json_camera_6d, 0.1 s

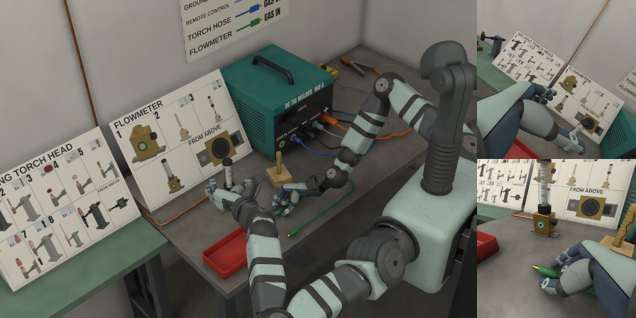R 124 154 1840, -50 86 12, -67 -47 57, 14, tips 15 21 104, 13 58 105, 5 36 62, -8 33 55. L -19 56 1525, 16 -45 88, 98 -6 -21, 81, tips 13 10 103, 18 -89 104, 3 -89 105, -11 -90 102. Base. Camera 1322, -6 -76 -65
{"right": {"position": [0.124, 0.154, 1.840], "rotation": [-0.549, -0.206, -0.810, -0.669, -0.472, 0.574], "gripper": 0.014, "thumb": [0.015, 0.021, 0.104], "index": [0.013, 0.058, 0.105], "middle": [0.005, 0.036, 0.062], "ring": [-0.008, 0.033, 0.055]}, "left": {"position": [-0.019, 0.056, 1.525], "rotation": [-0.145, -0.890, -0.432, 0.976, -0.056, -0.211], "gripper": 0.081, "thumb": [0.013, 0.010, 0.103], "index": [0.018, -0.089, 0.104], "middle": [0.003, -0.089, 0.105], "ring": [-0.011, -0.090, 0.102]}, "base": [0.000, 0.000, 0.000]}

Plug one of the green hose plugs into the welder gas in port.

{"right": {"position": [0.126, 0.154, 1.841], "rotation": [-0.554, -0.201, -0.808, -0.669, -0.470, 0.576], "gripper": 0.007, "thumb": [0.013, 0.025, 0.104], "index": [0.013, 0.053, 0.105], "middle": [0.005, 0.036, 0.062], "ring": [-0.008, 0.033, 0.055]}, "left": {"position": [-0.020, 0.056, 1.526], "rotation": [-0.144, -0.891, -0.431, 0.976, -0.055, -0.211], "gripper": 0.081, "thumb": [0.013, 0.010, 0.103], "index": [0.018, -0.089, 0.104], "middle": [0.003, -0.089, 0.105], "ring": [-0.011, -0.090, 0.102]}, "base": [0.000, 0.000, 0.000]}
